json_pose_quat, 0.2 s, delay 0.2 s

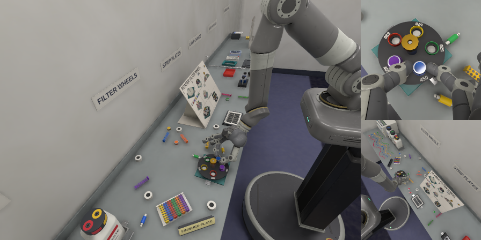R 488 180 47, 48 40 -78, 64 -77 0, 23, tips 0 -27 176, 30 107 170, 0 20 178, -30 107 169. Camera 431 757 744, 30 -72 -62, -95 -31 -9
{"arm": {"position": [0.488, 0.180, 0.047], "rotation": [0.113, -0.885, -0.323, -0.315], "gripper": 0.023, "thumb": [0.000, -0.027, 0.176], "index": [0.030, 0.107, 0.170], "middle": [0.000, 0.020, 0.178], "ring": [-0.030, 0.107, 0.169]}}

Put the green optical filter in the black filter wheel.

{"arm": {"position": [0.488, 0.180, 0.048], "gripper": 0.032, "thumb": [0.000, -0.028, 0.176], "index": [0.030, 0.118, 0.162], "middle": [0.000, 0.027, 0.178], "ring": [-0.030, 0.118, 0.162]}}
